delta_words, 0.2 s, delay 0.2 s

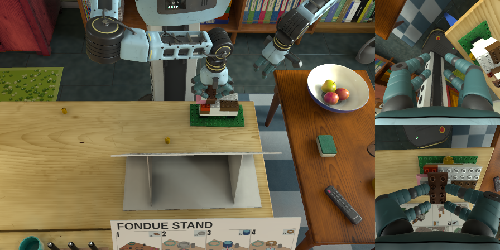R 108 872 712, 0 100 0, 100 0 1, 23, tips 19 -20 109, 19 19 108, -19 20 109, -19 -20 109. L 294 855 818, -15 98 14, -68 0 -73, 26, tips 19 21 131, 19 -21 131, -19 -21 131, -19 21 131. Base. Camera 1001, 3 83 56, 100 -4 0

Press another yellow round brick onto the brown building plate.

R up 30 near 1 open 1t500500500i500500500m500500500r500500500 L right 0 open 1t500500500i500500500m500500500r500500500
